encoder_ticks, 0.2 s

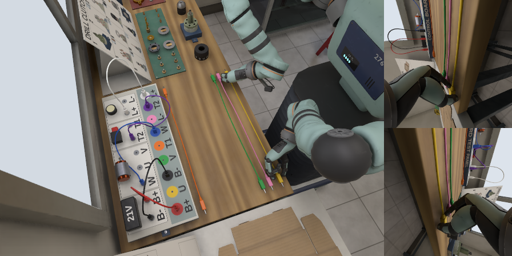R joints 103 44 -122 136 97 -137 160, 384 -244 10, 0 -71 -71, 100 0 0, 11, tips 12 23 105, 13 56 105, 5 37 62. L joints 110 26 -121 128 109 -131 164, 381 169 10, -1 71 -71, -100 -1 0, 10, tips 12 -23 105, 13 -55 105, 5 -37 62. Torso joints 183. Base. Camera 678 289 746, -11 -44 -89, -95 30 -3
3216,2544,657,3595,3147,491,3874,11,12,23,105,13,56,105,5,37,62,3300,2342,675,3503,3283,562,3915,10,12,-23,105,13,-55,105,5,-37,62,183,0,0,2048

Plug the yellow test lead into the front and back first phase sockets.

3215,2545,657,3595,3145,491,3873,4,13,29,105,13,53,106,5,37,62,3298,2344,675,3503,3281,563,3913,3,13,-29,105,14,-50,105,5,-37,62,183,0,0,2048
